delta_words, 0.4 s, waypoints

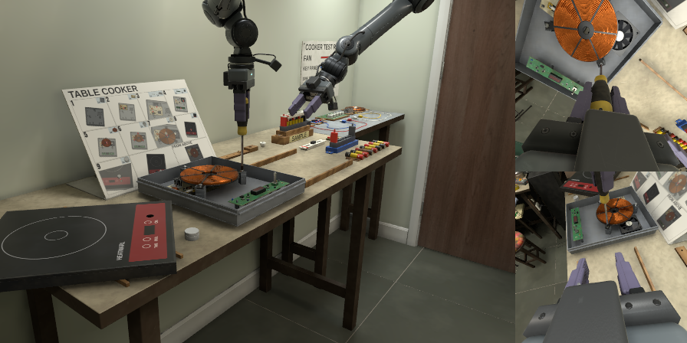R 130 204 1242, -56 54 -62, -74 0 67, 46. L -38 194 1100, 1 100 0, 20 0 98, 31. Base. Camera 1195, 0 30 95, 100 -2 0

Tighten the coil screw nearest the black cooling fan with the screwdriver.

R right 0 tipaway 0 L right 1 down 2 near 1 cw 52 close 31 B500500500
